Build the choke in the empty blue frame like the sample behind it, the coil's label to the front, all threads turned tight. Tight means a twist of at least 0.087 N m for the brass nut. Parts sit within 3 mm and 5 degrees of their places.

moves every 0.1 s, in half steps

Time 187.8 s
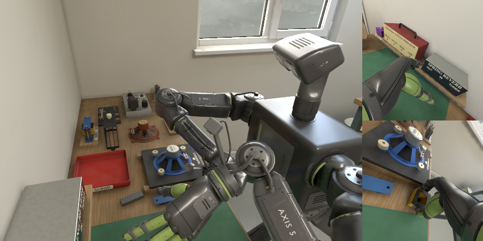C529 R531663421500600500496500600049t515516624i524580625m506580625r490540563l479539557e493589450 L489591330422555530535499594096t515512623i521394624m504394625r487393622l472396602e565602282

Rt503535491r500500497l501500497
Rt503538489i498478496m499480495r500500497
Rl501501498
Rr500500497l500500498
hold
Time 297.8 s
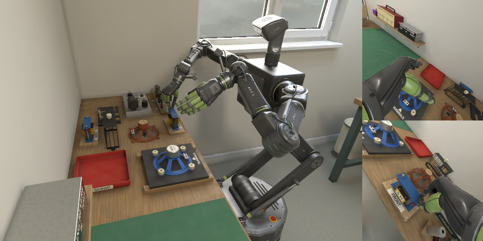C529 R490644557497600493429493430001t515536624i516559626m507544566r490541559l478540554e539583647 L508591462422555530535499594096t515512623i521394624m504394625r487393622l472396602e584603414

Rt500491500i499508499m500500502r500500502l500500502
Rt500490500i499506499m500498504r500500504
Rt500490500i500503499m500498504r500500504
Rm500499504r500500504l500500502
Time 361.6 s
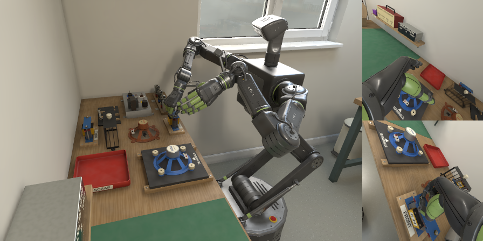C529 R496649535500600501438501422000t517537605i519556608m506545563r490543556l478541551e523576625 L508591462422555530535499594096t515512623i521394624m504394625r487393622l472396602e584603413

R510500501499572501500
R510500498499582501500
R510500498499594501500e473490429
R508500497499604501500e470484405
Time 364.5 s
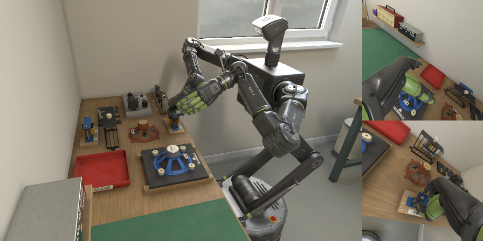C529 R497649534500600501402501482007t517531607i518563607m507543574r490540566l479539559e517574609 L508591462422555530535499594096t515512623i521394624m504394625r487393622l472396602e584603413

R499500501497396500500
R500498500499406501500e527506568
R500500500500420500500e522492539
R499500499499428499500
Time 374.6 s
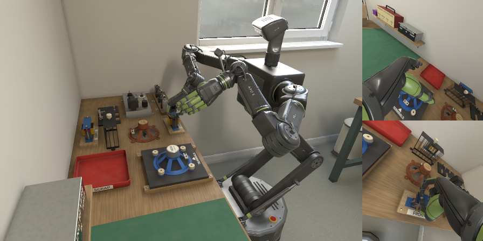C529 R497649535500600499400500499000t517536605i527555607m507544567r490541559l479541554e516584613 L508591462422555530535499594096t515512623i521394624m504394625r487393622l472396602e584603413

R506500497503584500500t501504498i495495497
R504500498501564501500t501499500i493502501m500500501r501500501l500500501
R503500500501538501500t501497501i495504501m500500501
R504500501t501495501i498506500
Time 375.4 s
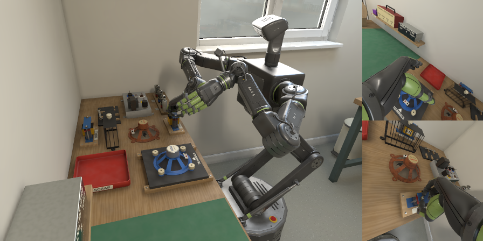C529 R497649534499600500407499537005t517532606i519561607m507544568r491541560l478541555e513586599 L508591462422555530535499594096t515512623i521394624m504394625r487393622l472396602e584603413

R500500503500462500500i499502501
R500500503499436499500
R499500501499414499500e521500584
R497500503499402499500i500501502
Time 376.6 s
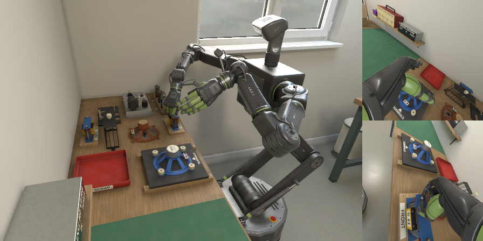C529 R496649534499600500478500402005t517532606i519562608m507544568r491541560l478541555e523586629 L508591462422555530535499594096t515512623i521394624m504394625r487393622l472396602e584603413

R503502497501430499500e485560487
R504502498500434497500e483564480
R503502500500440497500
R503502500500456500500
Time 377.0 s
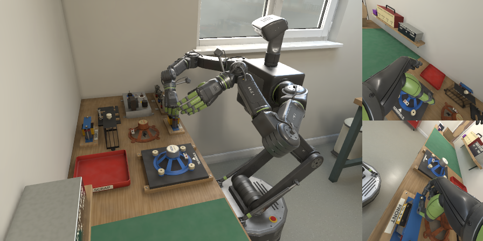C529 R496649533500600500524500403006t517532606i519562608m507544568r491541560l478541555e520597624 L508591462422555530535499594096t515512623i521394624m504394625r487393622l472396602e584603413

R506502500500478500500
hold
hold
Rt500505500i500495500m499500507r499499506l501498505
hold
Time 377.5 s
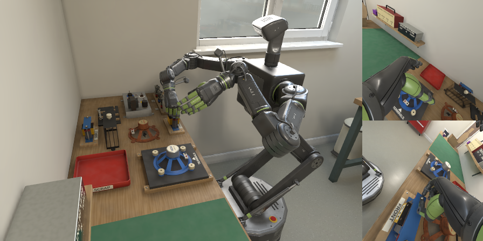C529 R496649533499600499529499404004t517533606i519561608m506543569r491541562l479540556e519598623 L508591462422555530535499594096t515512623i521394624m504394625r487393622l472396602e584603413

Ri500495500m500500505
Rt500497500i500495500l500500501
Rt501500499i500498499
Rt501502498i501497498m500500499r500500499l500501499
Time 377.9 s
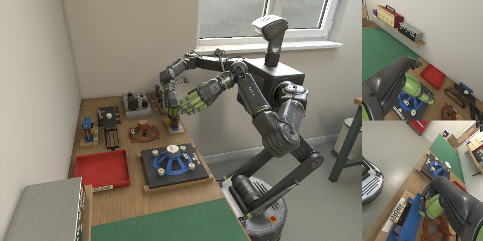C529 R496649533499600499530499404001t517534606i519556608m506543574r490540566l479539560e519598623 L508591462422555530535499594096t515512623i521394624m504394625r487393622l472396602e584603413

Ri501496498m500500498r500500498l500501498
Rr500500497
Rm500500498l500500498
Rt500503499
Rt501504499i501495498m500500498r500500499
Rt501505498i501494497l501500499
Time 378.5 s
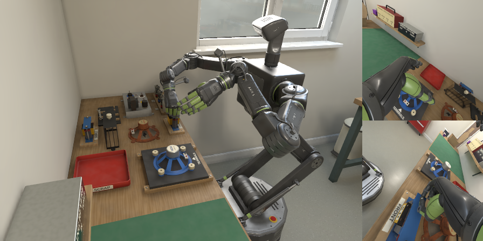C529 R496649533499600499529500404000t518535605i519556608m507544571r490540563l478540557e519598623 L508591462422555530535499594096t515512623i521394624m504394625r487393622l472396602e584603413

Rt501506498i501493497r500501499
Rm500500499r500501499
Rt500507497i501492496r500501499l500500499
Rm500500499r500500499
R502502504501506499500t501508496i502491495m500500499r500500499
R502502504501520499500
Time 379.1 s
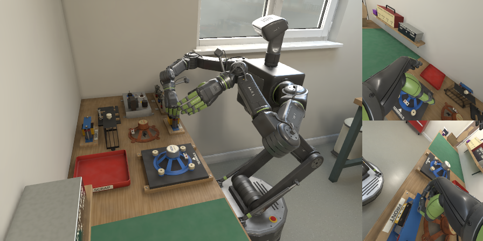C529 R496649533500600500526500403000t518536606i519556608m507544569r490541561l479540555e519598623 L508591462422555530535499594096t515512623i521394624m504394625r487393622l472396602e584603413

R502502504500538500500t501509496i502490494m500500499r500500499l500501499
R502502507500556500500
R503502506500564500500t501510495i500489493m500500499r500501499
R503502506501562499500e512470519
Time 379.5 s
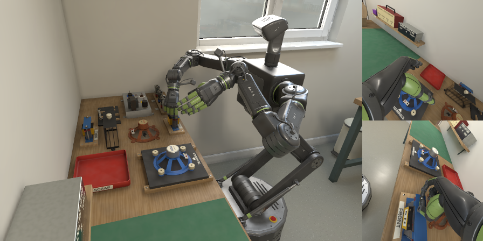C529 R496649534499600500486500401000t517536606i525555608m507544568r490541560l478541555e522595628 L508591462422555530535499594096t515512623i521394624m504394625r487393622l472396602e584603413

R504502504501556499500t502511494i499488492m500501498r500501499l501500499
R504500504500550500500
R504500504500544500500t504512494i496487492r500500499
R502502504501540499500
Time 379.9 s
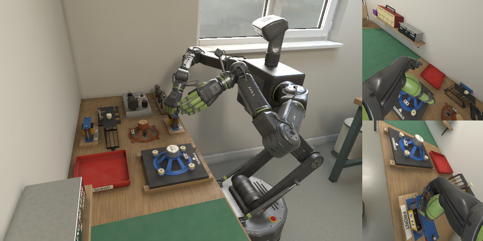C529 R496649534500600500452500412000t517536606i519556608m507545566r490542559l479541554e523591630 L508591461422555530535499594096t515512623i521394624m504394625r487393622l472396602e584603413

R502502504500536500500t503514493i503485491m500500499r500500499l500500499
R503502506500534500500
R504502504500534500500t503515491i502484489r500501499
R502502504501534499500
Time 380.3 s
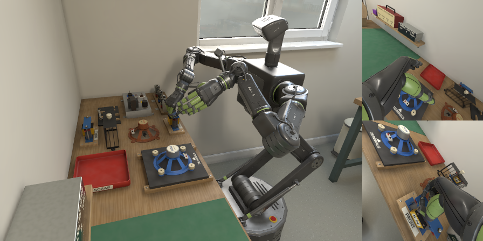C529 R496649534499600500432499427000t517536606i519556608m507544565r490542558l479541553e522591629 L508591461422555530535499594096t515512623i521394624m504394625r487393622l472396602e584603413

R502502504501532499500t503516490i503483488m500500499r499500499l500501499
R502502504501530501500
R504502504501528501500t503517490i504482488r500500499
R504502504500526500500
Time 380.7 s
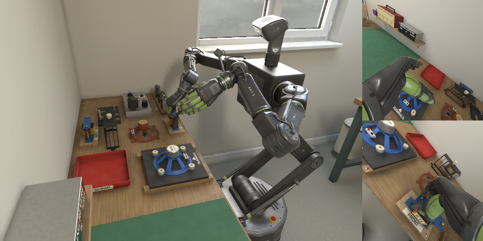C529 R496649534499600500419499441000t518536606i519556608m507545564r490542558l478541552e521591625 L508591462422555530535499594096t515512623i521394624m504394625r487393622l472396602e584603413

R503502503500520500500t503518489i504481487m500500499r500501499e494492486
R503502503501510499500
R503502503501504499500t504519488i505481486l500500499
hold
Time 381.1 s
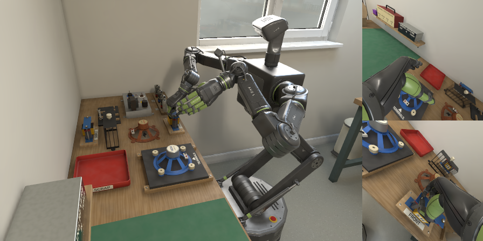C529 R496649534499600500414500448000t518536606i518556608m507544564r490543557l478542551e520590624 L508591462422555530535499594096t515512623i521394624m504394625r487393622l472396602e584603413

hold
R503502503500514500500
R504502504500528500500
R504502504500532500500
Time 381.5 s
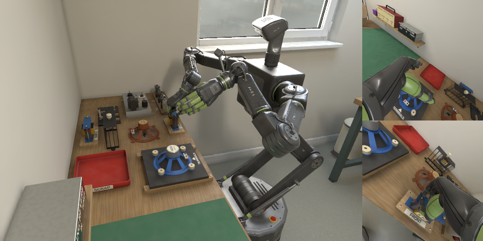C529 R496649534499600500408499460000t518536606i518556608m507544564r490543557l478541551e519590622 L508591462422555530535499594096t515512623i521394624m504394625r487393622l472396602e584603413

R504502504500532500500
R504502504500532500500
R503502503501530499500
R503502503501528499500
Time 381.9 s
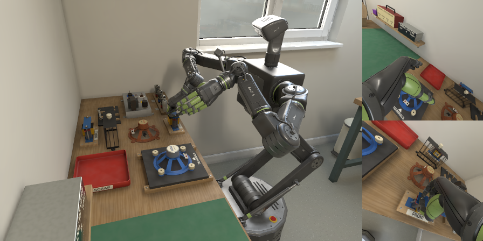C529 R497649534499600500402499478000t518536606i518556608m507544564r490543557l478541551e517590616 L508591462422555530535499594096t515512623i521394624m504394625r487393622l472396602e584603413

R504502501500524500500
R504502501500516500500
hold
hold
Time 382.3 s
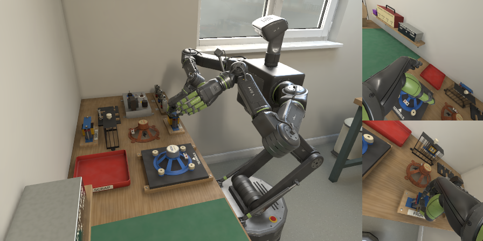C529 R497649534499600500401499490000t518536606i518556608m507544564r490543557l478541551e515590613 L508591462422555530535499594096t515512623i521394624m504394625r487393622l472396602e584603413

R503502503500514500500
R504502501500526500500
R504502501500532500500e491496465
R504502501499532499500
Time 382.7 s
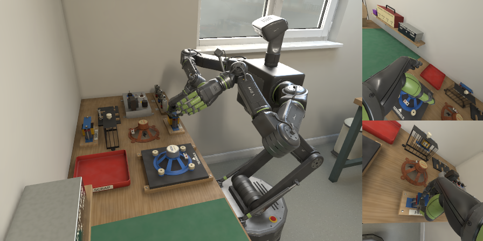C529 R497649534499600500400499505000t518536606i518556608m507544564r490543557l478541551e514590609 L508591462422555530535499594096t515512623i521394624m504394625r487393622l472396602e584603413

R504502501500532497500
R504502501501530499500
R504502501500526500500
R504502501500524500500
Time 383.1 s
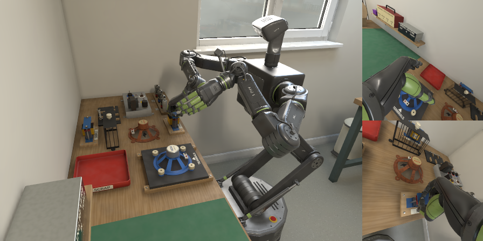C529 R497649534500600500404500528000t518536606i519556608m507544564r490543557l478541551e513590604 L508591462422555530535499594096t515512623i521394624m504394625r487393622l472396602e584603413

R504502501500516500500
hold
hold
R503502500500514500500e498488485
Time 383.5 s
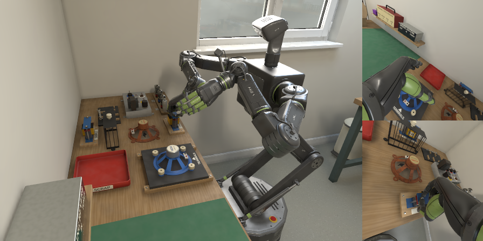C529 R497649534499600500406500534000t518536606i519556608m507544564r490543557l478541551e513591602 L508591462422555530535499594096t515512623i521394624m504394625r487393622l472396602e584603413

R504502501500526500500e498474469
R506502500501532499500t502519488i505480485m500501499r500500499e498474466
R504502498501532499500e500474465
R503502500500532500500e501474466
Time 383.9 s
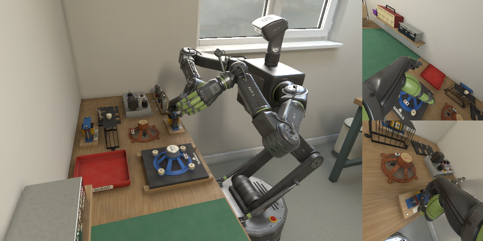C529 R497649534500600500416500554000t518536606i519556608m507545563r490543556l478541551e512585595 L508591462422555530535499594096t515512623i521394624m504394625r487393622l472396602e584603413

R504502501500530500500e503474470
R504502501500526500500e504476471
R503502500500524500500e504476474
R503502500500516500500
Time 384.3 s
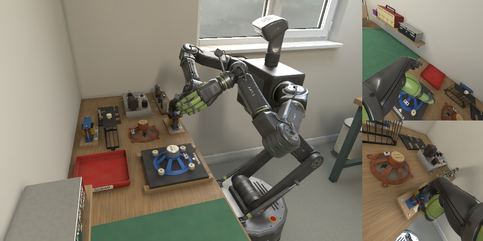C529 R497649534500600500428499569000t517536606i518556608m507545563r490543556l478541551e513579590 L508591461422555530535499594096t515512623i521394624m504394625r487393622l472396602e584603413

hold
hold
R504502501500510500500e504486487
R504502501500520500500e506480476
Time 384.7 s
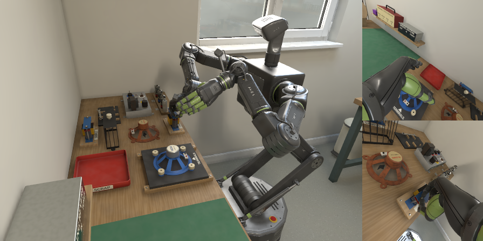C529 R498649534499600500430499572000t517536606i519556608m507545563r490543556l478541551e514577588 L508591462422555530535499594096t515512623i521394624m504394625r487393622l472396602e584603413

R503502500500524500500
R504502498499522499500e503492479
R503502500499514499500
hold
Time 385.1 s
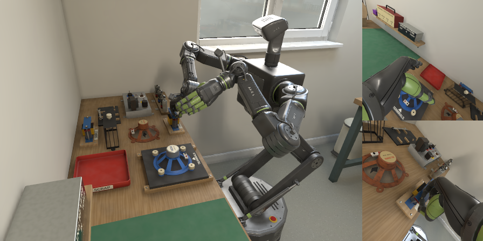C529 R498649534500600500441500581000t517536606i519556608m507545563r490543556l478541551e515575584 L508591462422555530535499594096t515512623i521394624m504394625r487393622l472396602e584603413

R503502500500502500500
hold
Rt502515492i503484490
Rt501505498i501494497
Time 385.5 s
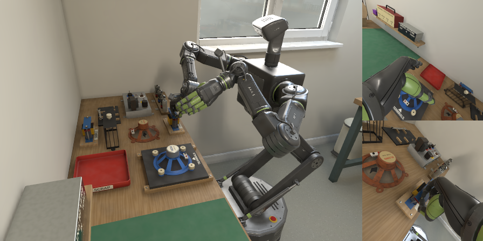C529 R498649534500600500442499581000t517536606i519556608m507545563r490543556l478541551e515575584 L508591462422555530535499594096t515512623i521394624m504394625r487393622l472396602e584603413

Rt500499500i500501500
R503502500t500496500i499503500
Rt500494500i499505500
hold
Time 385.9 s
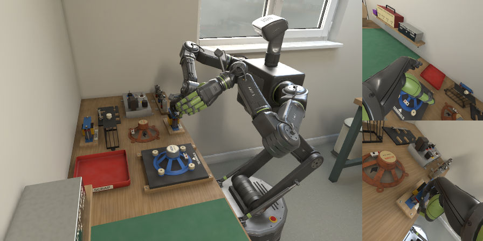C529 R498649534500600500442500581006t517532606i518559607m507545563r490543556l478541551e515575584 L508591461422555530535499594096t515512623i521394624m504394625r487393622l472396602e584603413

Rt500499500i499504501
Ri499504501
hold
hold
R500500503500480500500
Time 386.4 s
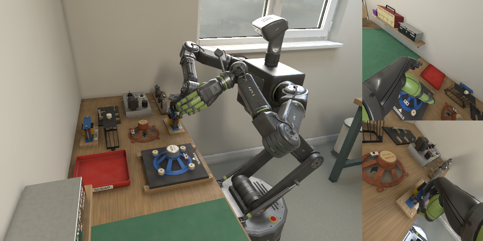C529 R498649534500600501440499580007t517532606i518562607m507545563r490543556l478541551e515575584 L508591461422555530535499594096t515512623i521394624m504394625r487393622l472396602e584603413

R500500503500458500500
R499500504499434499500i499502502e505482545
R499500504499414499500
R499500504499406499500
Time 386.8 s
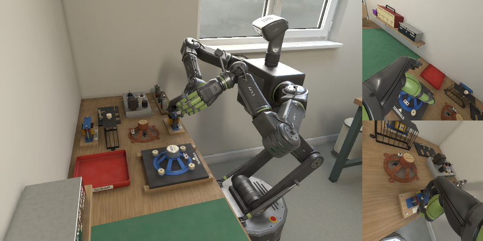C529 R497649534500600500412500547007t517532606i518562608m507545563r490543556l478541551e515572593 L508591461422555530535499594096t515512623i521394624m504394625r487393622l472396602e584603413

R499500501499408499500e511498583
R499502501500424500500
R501502501500444500500
R501502499499468499500
